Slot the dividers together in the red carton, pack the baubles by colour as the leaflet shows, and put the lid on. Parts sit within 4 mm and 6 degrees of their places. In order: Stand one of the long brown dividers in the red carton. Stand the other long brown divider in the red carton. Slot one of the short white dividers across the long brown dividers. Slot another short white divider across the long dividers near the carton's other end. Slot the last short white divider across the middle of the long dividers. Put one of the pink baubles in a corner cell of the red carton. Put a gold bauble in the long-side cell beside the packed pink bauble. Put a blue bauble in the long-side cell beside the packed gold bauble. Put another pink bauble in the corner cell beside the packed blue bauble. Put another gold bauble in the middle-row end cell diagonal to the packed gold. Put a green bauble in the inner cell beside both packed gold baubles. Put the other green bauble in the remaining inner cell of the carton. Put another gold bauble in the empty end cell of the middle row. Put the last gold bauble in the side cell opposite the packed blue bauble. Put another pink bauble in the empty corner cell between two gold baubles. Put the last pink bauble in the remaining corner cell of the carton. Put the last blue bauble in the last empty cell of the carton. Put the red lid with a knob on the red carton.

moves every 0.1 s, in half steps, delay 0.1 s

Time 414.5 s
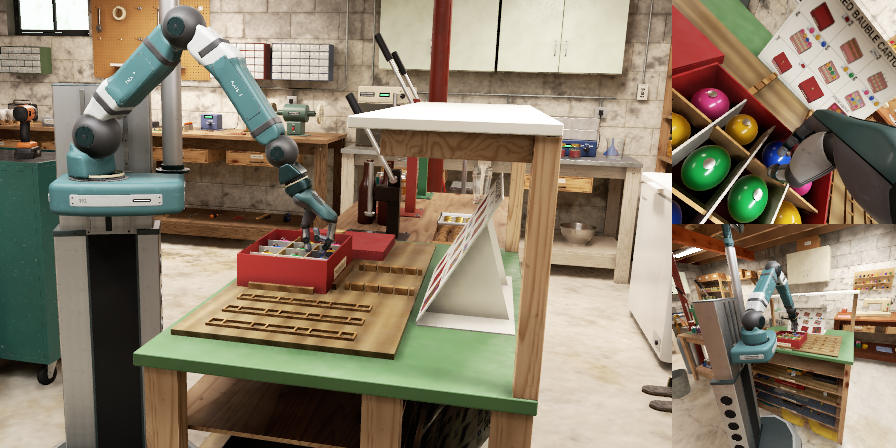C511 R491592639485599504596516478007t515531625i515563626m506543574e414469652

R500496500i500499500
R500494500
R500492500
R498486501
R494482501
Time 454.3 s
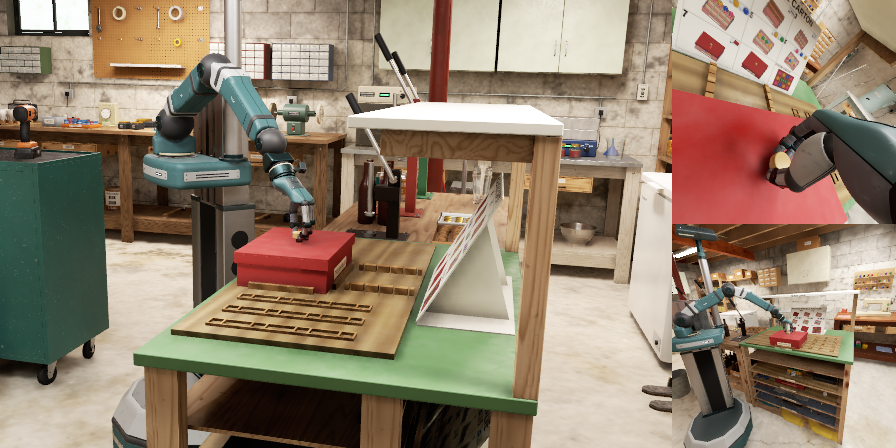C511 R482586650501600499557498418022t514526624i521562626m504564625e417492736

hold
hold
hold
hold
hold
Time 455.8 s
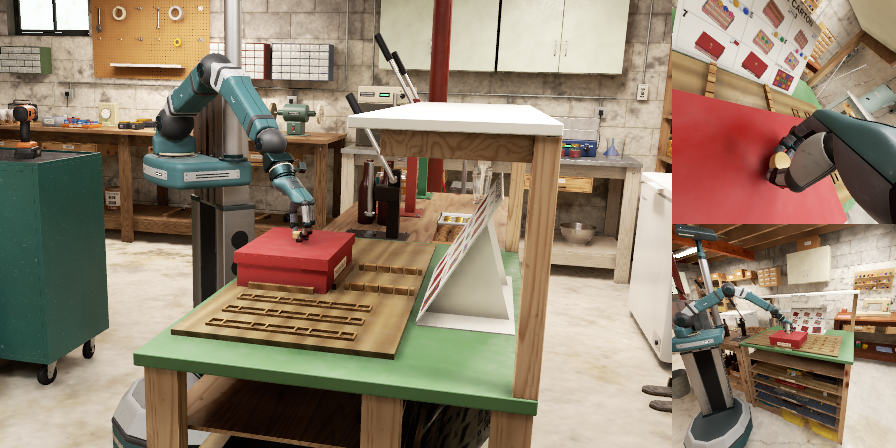C511 R482586650501600499557498418022t514526624i521562626m504564625e417492736

Rt502514497i500488496
hold
R500502500t502513497i500490496
Rt500506499i499496499m500498500
R500498500t499500500i499501500m500501500
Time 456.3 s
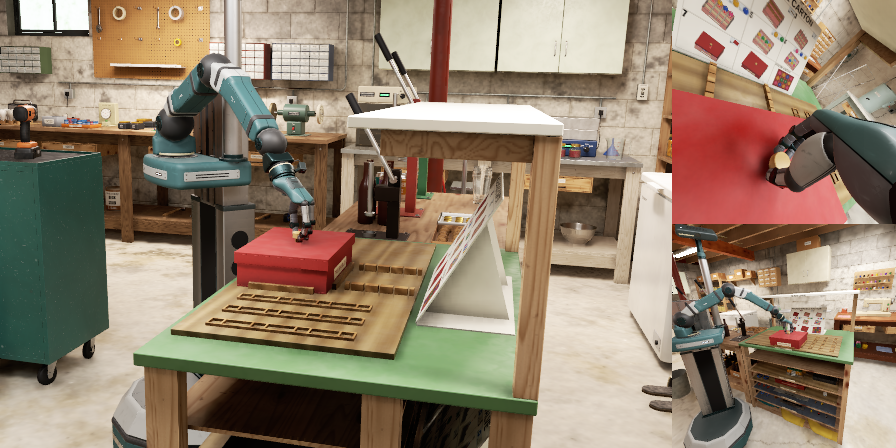C511 R482586650501600499557498418022t515525625i522562626m504564625e417492736

Rt500498500i499503500m500503500
Rt500496500i500505500m500505500
Rt500488500i500517500m500513500
R498498501t501482499i500521499m500517500
R498490501t501489500i500516500
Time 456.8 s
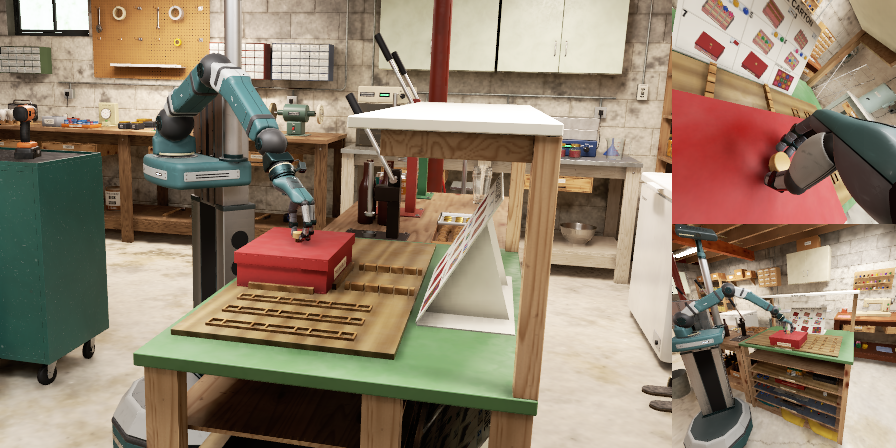C511 R482586650501600499557498418047t515514625i521577626m504576625e417492736

R500480500i500507500
R500464500t500501500i500501500
R499448503
R493436511
R484434524
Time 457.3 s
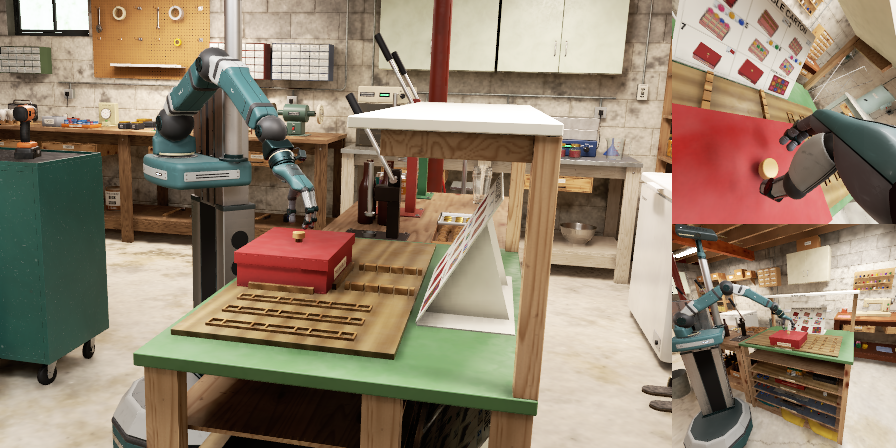C511 R481575651501600499557498418058t515510624i521584625m504583625e415485739

R475438533
R469444542
R466450545
R466454548
R471462541
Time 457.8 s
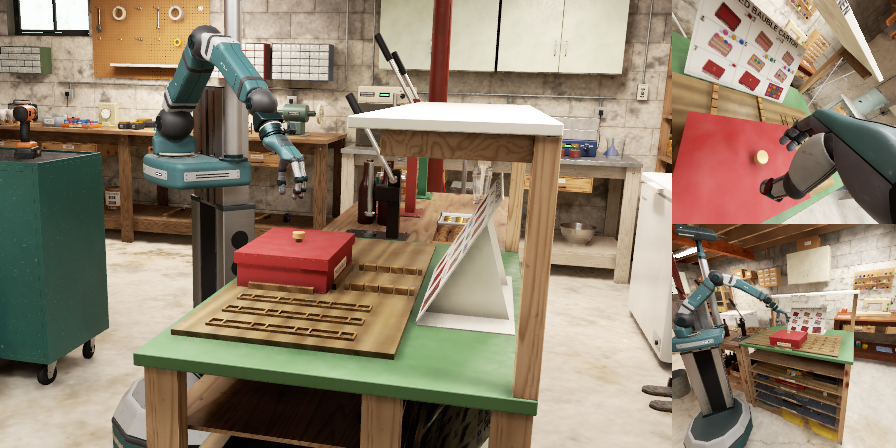C511 R473560662502600498557498418058t515510624i521584625m504583625e407469750

R479472531
R489486516
R497496506
hold
hold
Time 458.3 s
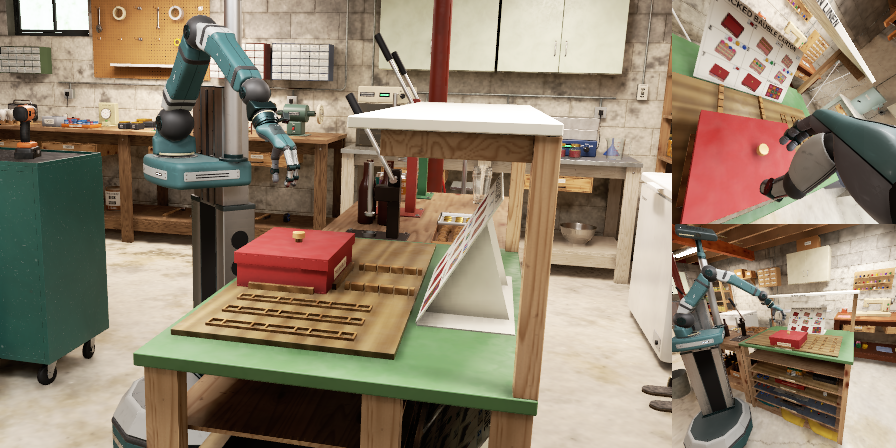C511 R470556666501600499557498418058t515510624i521584625m504583625e405465754

hold
hold
hold
hold
hold
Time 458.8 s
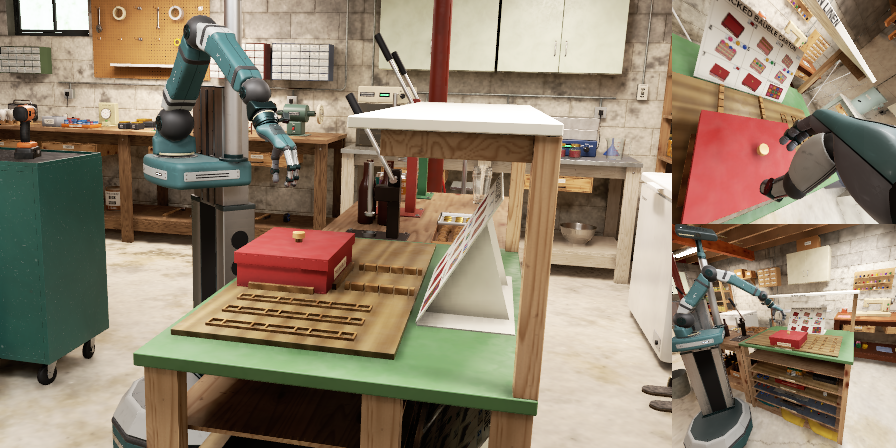C511 R470556666501600499557498418058t515510624i521584625m504583625e405465754

done
